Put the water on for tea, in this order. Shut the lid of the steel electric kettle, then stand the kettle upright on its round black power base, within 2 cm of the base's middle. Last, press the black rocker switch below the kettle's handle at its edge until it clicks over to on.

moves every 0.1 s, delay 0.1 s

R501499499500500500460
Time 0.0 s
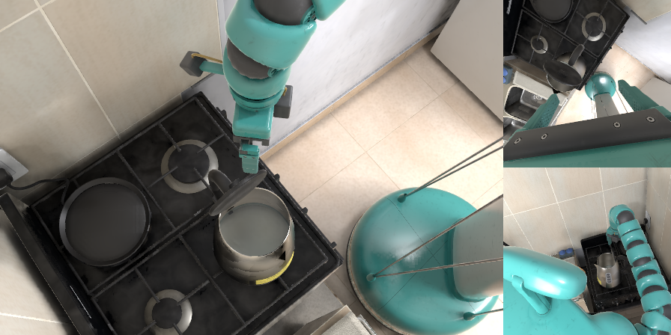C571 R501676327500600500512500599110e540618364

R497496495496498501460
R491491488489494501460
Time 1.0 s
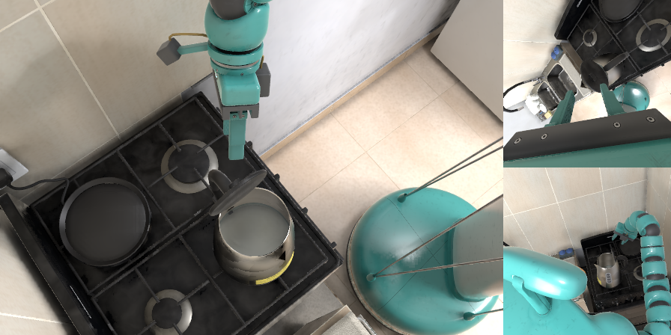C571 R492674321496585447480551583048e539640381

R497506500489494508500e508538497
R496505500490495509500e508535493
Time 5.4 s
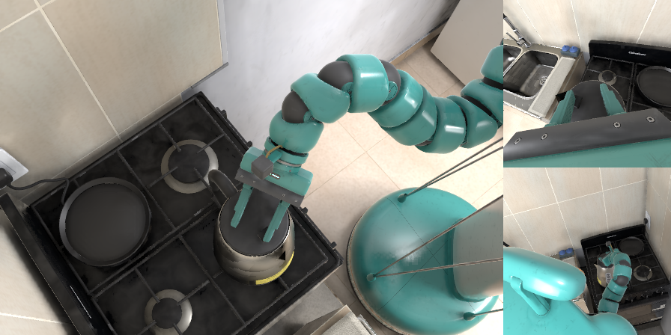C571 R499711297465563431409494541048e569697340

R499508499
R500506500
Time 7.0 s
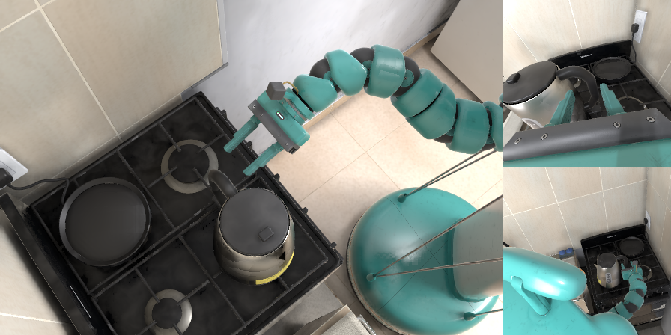C571 R492724333427538443439500579048e588714349

hold
hold
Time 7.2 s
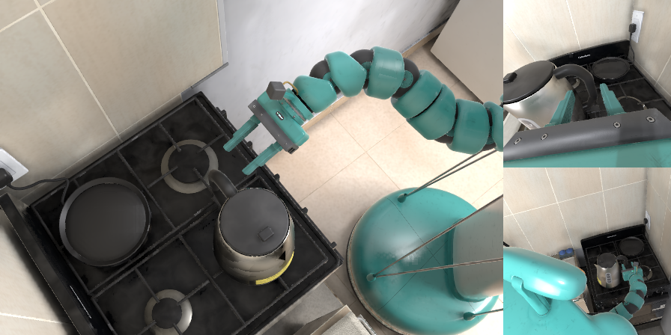C571 R492724333426537443439500579048e589714349

R491504493500500501500
R481509487499500503500
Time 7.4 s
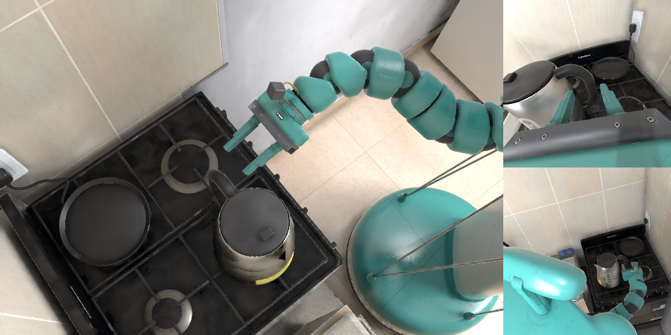C571 R490725332426537443439500579048e588715349

R476511484497500504500
R477511483497500504500
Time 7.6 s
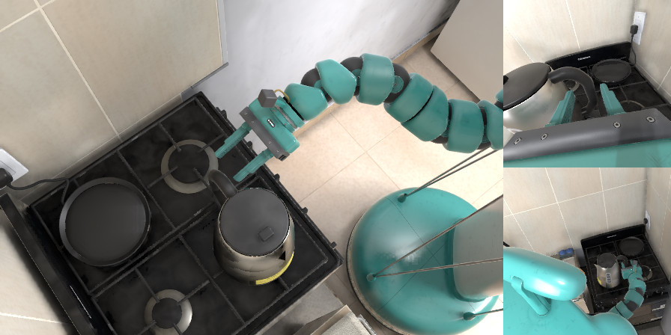C571 R485727329426534442439500579048e585716349

R480508484498501503500
R484506486498501503500
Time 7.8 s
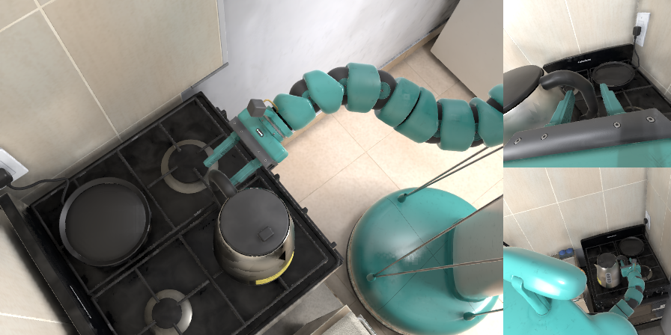C571 R480730325425531442439500579048e582718350

R491503492499500502500
hold
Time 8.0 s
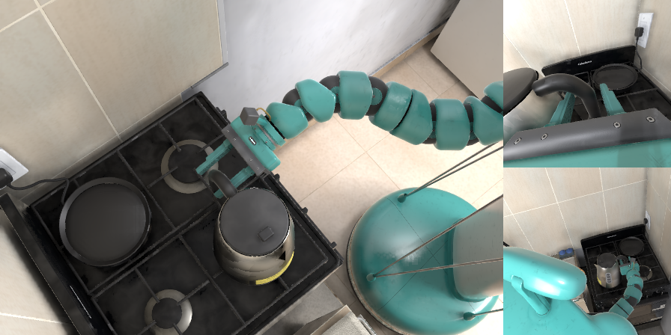C571 R478731323424529442439500579048e581718350

hold
hold
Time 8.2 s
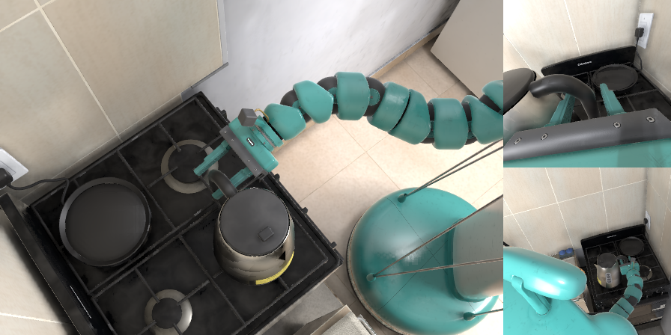C571 R478730324424529442439500579048e581718350

R501499499500500500460
R501499499500500500460
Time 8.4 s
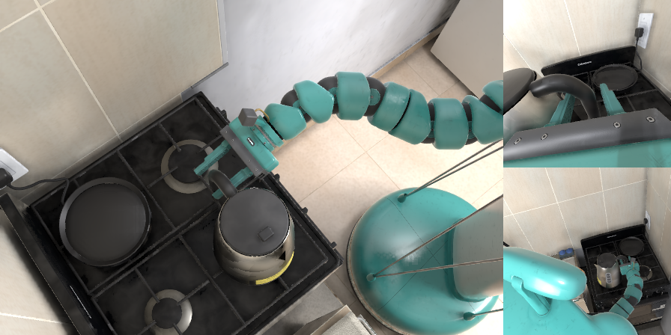C571 R478730324424529442439500579048e581718350

R501499499500500500460
hold
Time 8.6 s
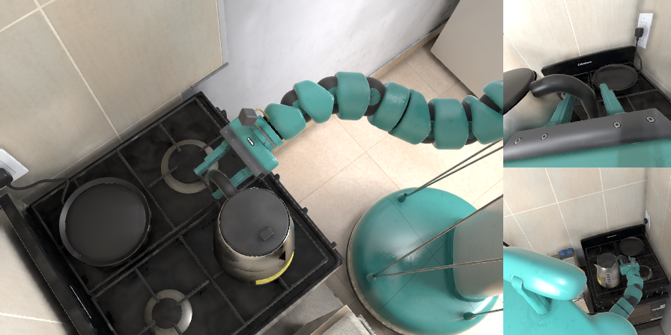C571 R478730324424529442439500579040e581718350

hold
R501499499500500500471
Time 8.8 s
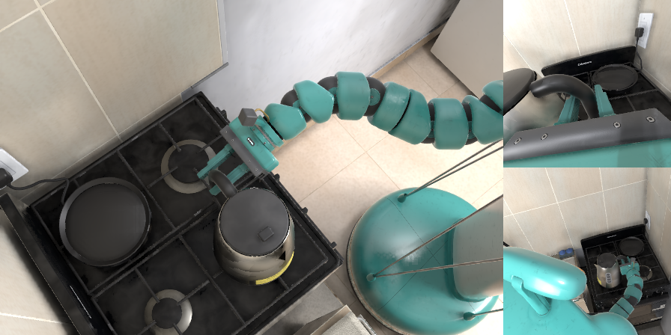C571 R478731324424529442439500579026e581718350

hold
R501494499
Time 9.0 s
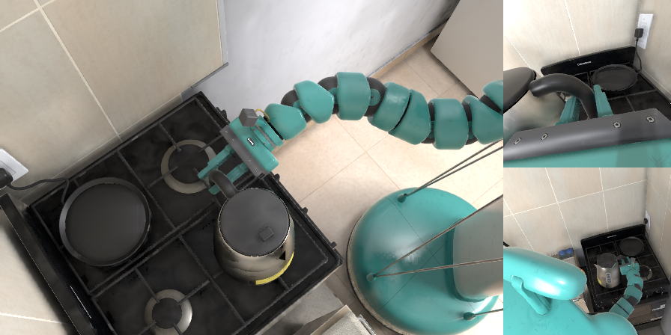C571 R478731324424529442439499579026e581719350

R501488498
R500477499
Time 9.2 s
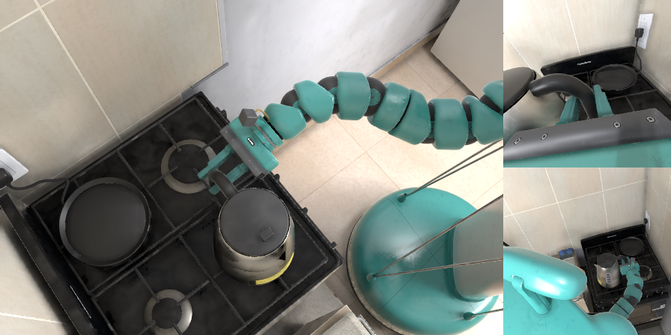C571 R478729324424530442439497579026e581718350

R500469500497501499500e495481493
R497465501496503498500
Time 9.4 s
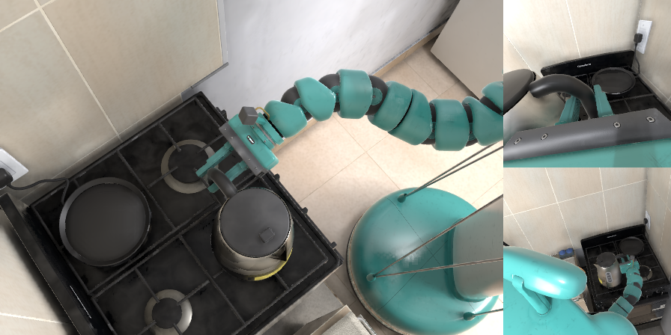C571 R477724324423530443440496580027e580715348

R494462501496504498500
R489464503496506498500
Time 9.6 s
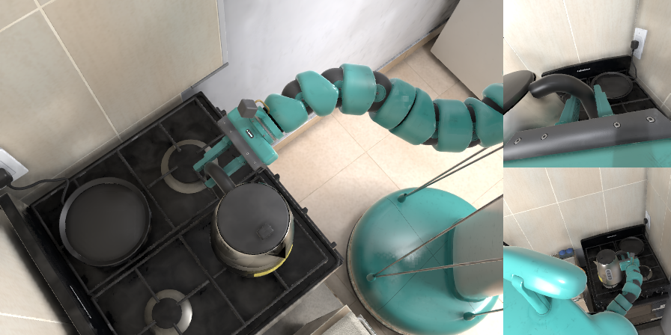C571 R476716324422530445442496581027e579710346

R485468505496508498500
R481473505496510498500
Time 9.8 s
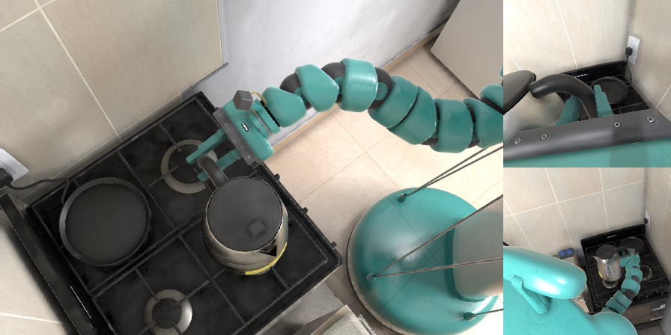C571 R472710325419530450447496585027e577707345

R478476507496512499500
R474478509496514499500
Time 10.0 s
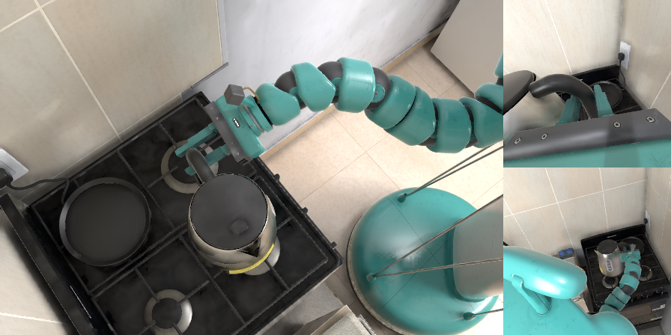C571 R467706327415530457454496589027e574703343

R471476511496516498500
R468473512495517499500e476483498
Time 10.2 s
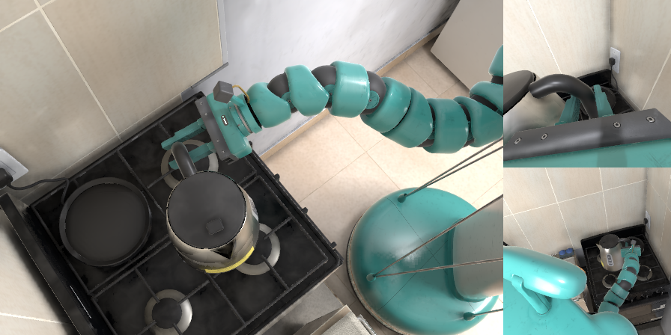C571 R460701329410530468465496594027e571700341

R468472512495517499500e474484501
R468472512496517500500
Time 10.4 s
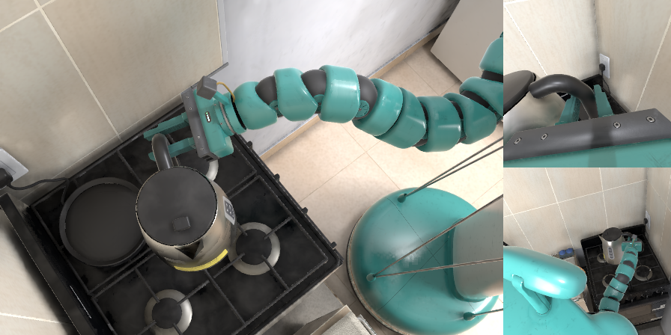C571 R453696331407530479477496597027e565697341

R469472512496517500500
R470474512495517500500
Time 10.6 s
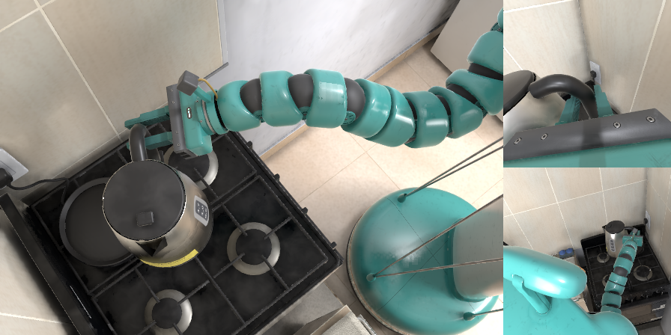C571 R446691334405530491490496599027e559693341

R470474512495517501500
R472477511496515501500
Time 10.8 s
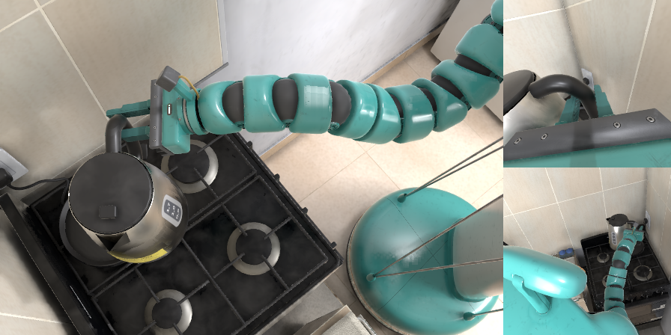C571 R439687336405530503502496600027e551689341

R474477512496514502500
R479481511495513501500
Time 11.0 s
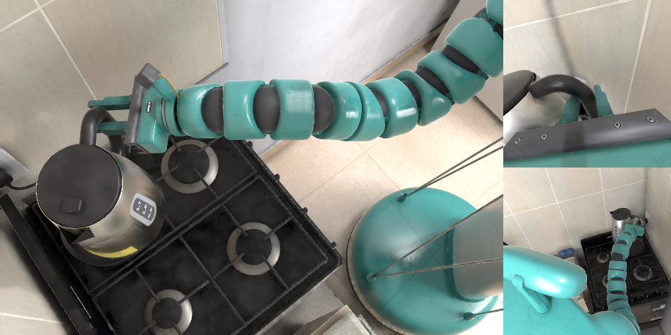C571 R432683338405530514513496599027e544684341

R482484509495511501500
R486487507496508502500
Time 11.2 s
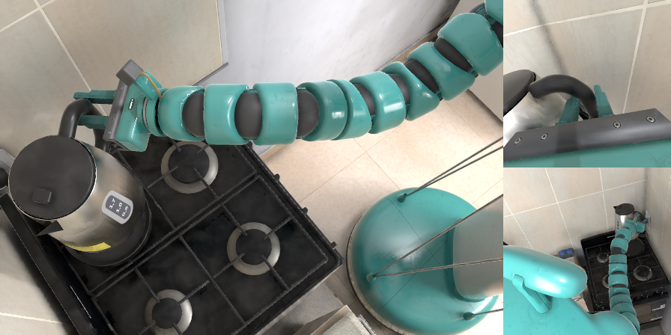C571 R428680340407530522522496598027e539679340

R490491505496506502500
R494491505496505502500
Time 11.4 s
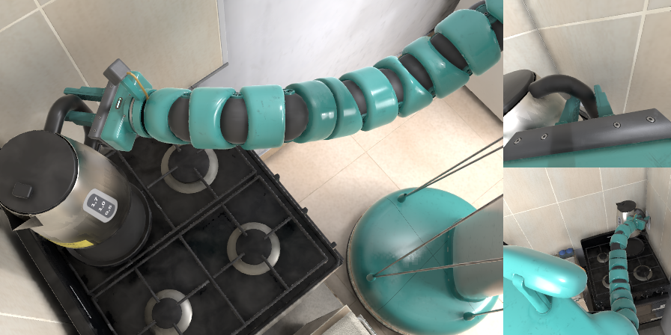C571 R425679341408529526526496596027e536676339

R498496503
hold
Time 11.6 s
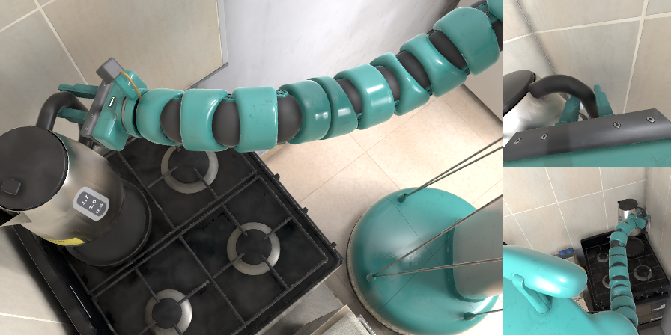C571 R424679342409530528528496596027e535675339

R502495501496500502500
R502495500495500503500
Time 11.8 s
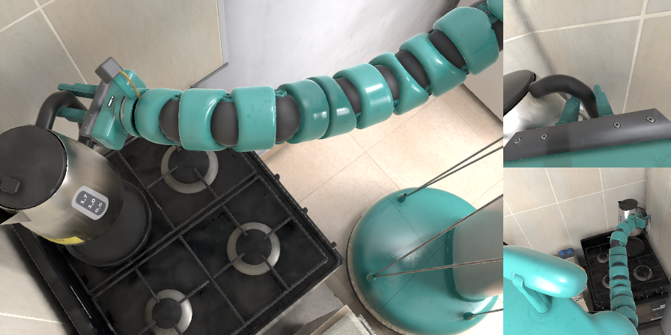C571 R424679342409530528528496596027e535675339

R502495499494500503500
R502496499
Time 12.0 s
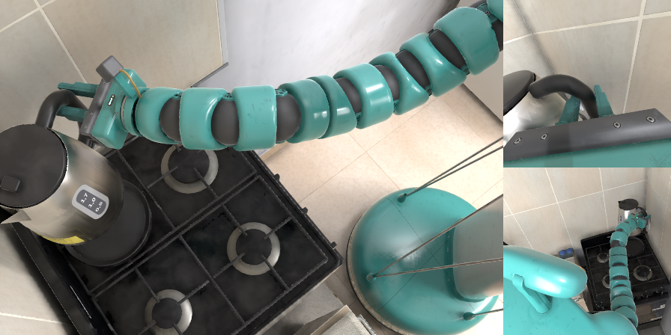C571 R424679342408529527528499596027e535675339

R502496499495500502500
R502500500
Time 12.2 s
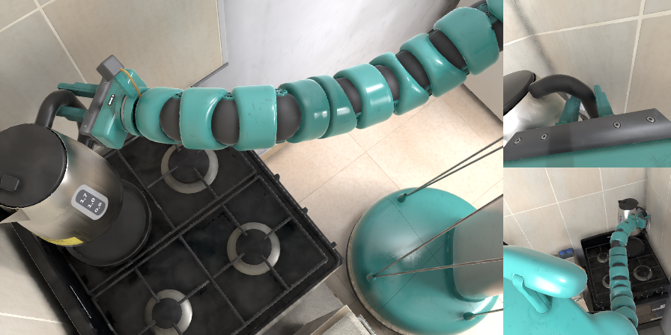C571 R424679342408529527528499596027e535675339

R502505499e497506502
R502513499e497512502
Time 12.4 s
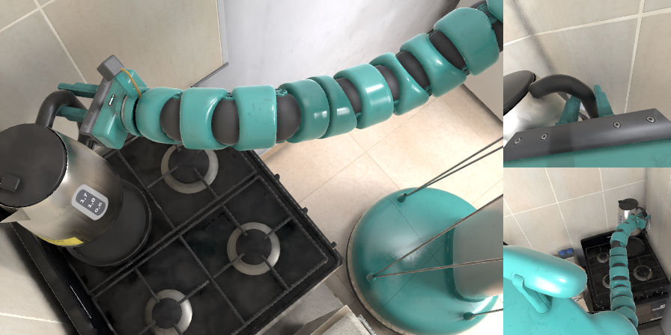C571 R424680342408529527528499596027e535676339

R502514499e497514502
R502512500e497513502
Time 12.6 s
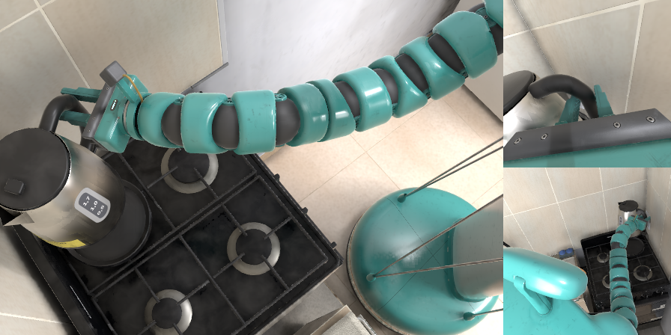C571 R424685342408529527528499596027e535680339

R502506500e497509502
R503504500495500502500e497510502
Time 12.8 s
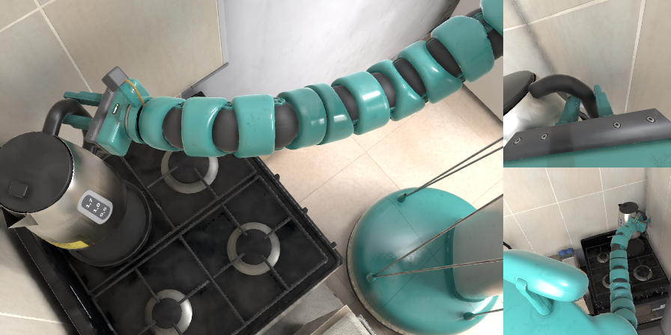C571 R424687342408529527528499596027e535682339

R503507499e497510502
R502506499e497507502
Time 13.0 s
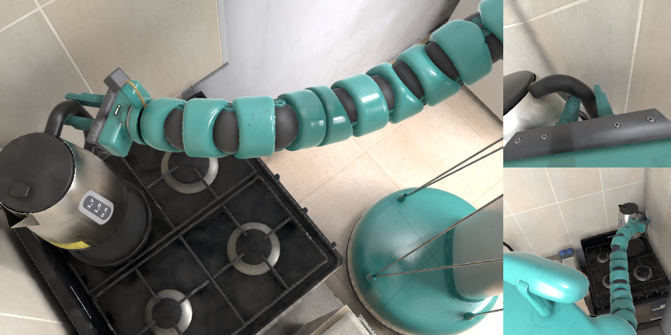C571 R424689342408529527528500596027e536684339

R502502499e497503502
R503499499e497502502
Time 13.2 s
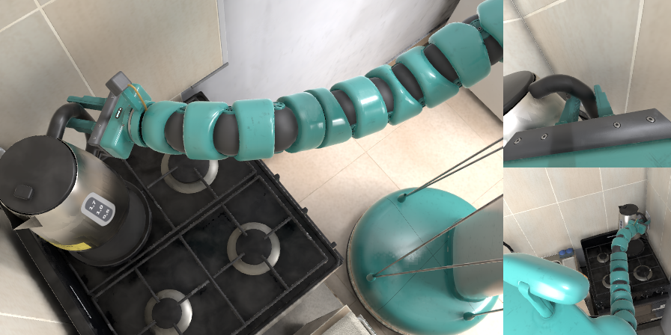C571 R424690342408529527528500596027e535685339

R503500498e496505501
R502505500e496508502
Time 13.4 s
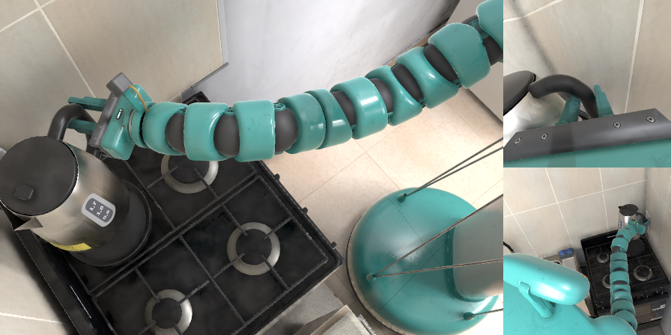C571 R424691342408529527528500596027e536686339

Re496509502
R502506499e497508502
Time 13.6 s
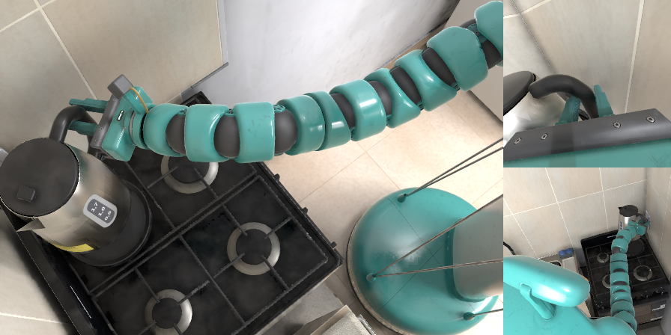C571 R424693342408529527528500596027e535689339

R503505498e497509501
R502507499e497511501
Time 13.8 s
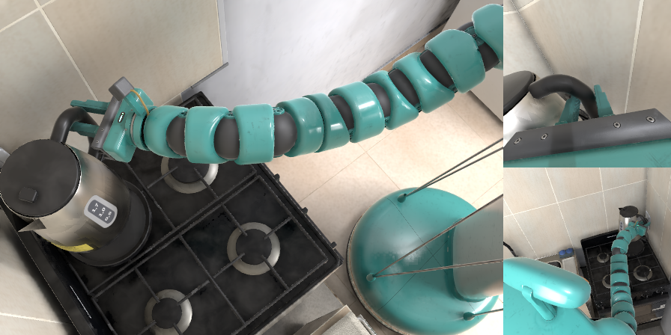C571 R424695342408529527528500596027e536691339

R502507499e496511502
R502511499e497510503
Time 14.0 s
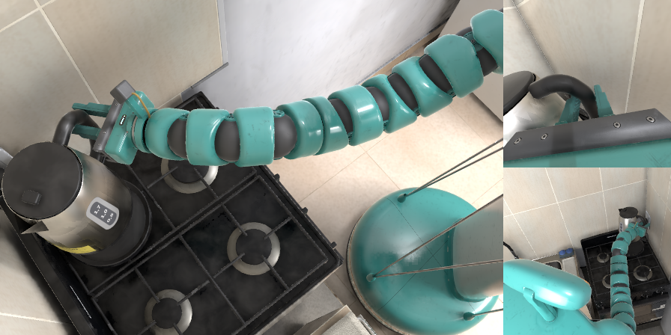C571 R424697342408529527528500596027e535693339

Re497506503
R502503499e497508501
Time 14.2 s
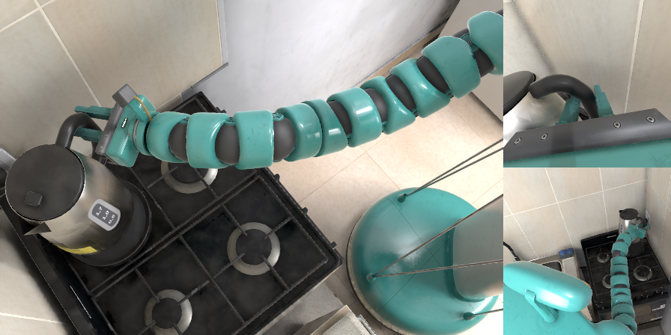C571 R424700341408529527528500596027e535695339

R503503500e497508502
R503504500e497508502
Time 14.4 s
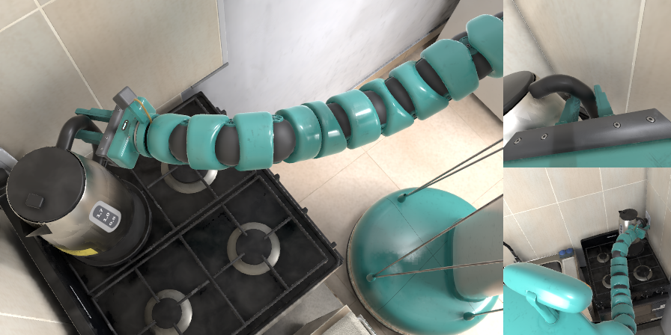C571 R424701342408529527528500596027e536697339

R502506500e496509502
R502508498e497509502
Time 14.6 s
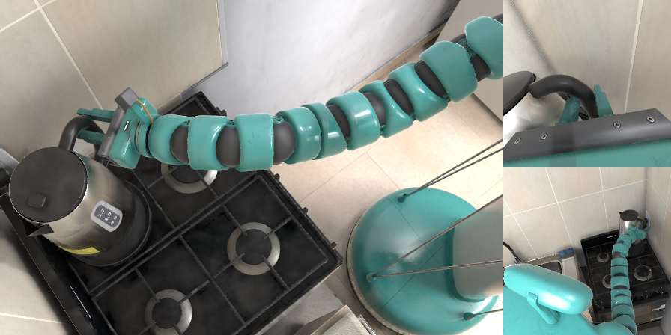C571 R424703342408529527529500596027e535699339

R502505498e497506502
R502500499e497503502
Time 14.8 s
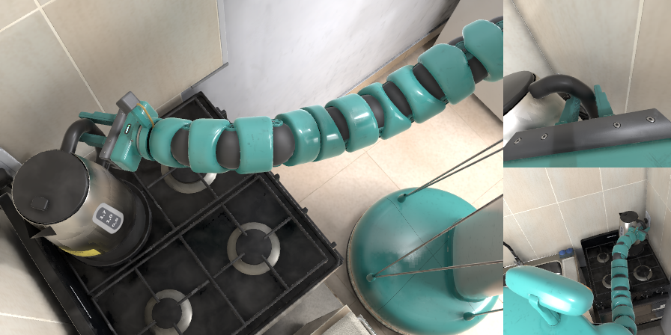C571 R424705342408529527528500596027e536700339

R502499499e497503502
R502502499e497505502
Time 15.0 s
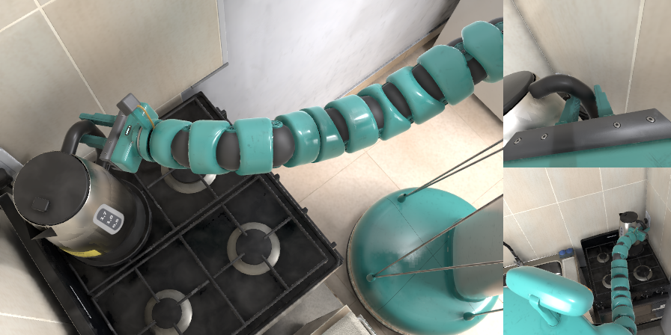C571 R424706342408529527528500596027e535701339

R502504500e497509501
R502506500e497508502
